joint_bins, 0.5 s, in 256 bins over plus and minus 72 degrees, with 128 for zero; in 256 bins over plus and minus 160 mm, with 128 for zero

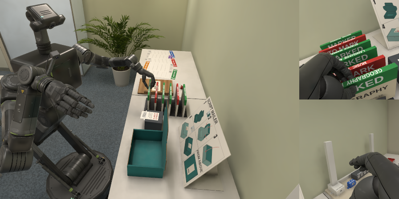R joints 58 41 -9 136 27 -105 80, 460 -267 490, 75 33 -57, 62 -66 43, 96, tips 15 -12 123, 21 106 124, 4 106 125, -13 107 122, -28 104 102. L joints -18 54 26 123 50 -61 41, 408 414 163, 27 -27 -93, -92 -35 -16, 7, tips 15 -38 123, 20 -59 125, 4 -60 124, -13 -60 122, -28 -61 109. Torso joints 326. Base. Camera 828 -668 877, -29 76 -58, 92 38 4

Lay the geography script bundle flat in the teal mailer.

128 128 128 128 128 128 128 255 128 128 128 128 128 128 128 128 128 128 128 128 128 128 128 144 145 125 135 137 114 145 0 128 128 128 128 129 127 129 130 128 128 128 128 128 128 128 128 128 128 128
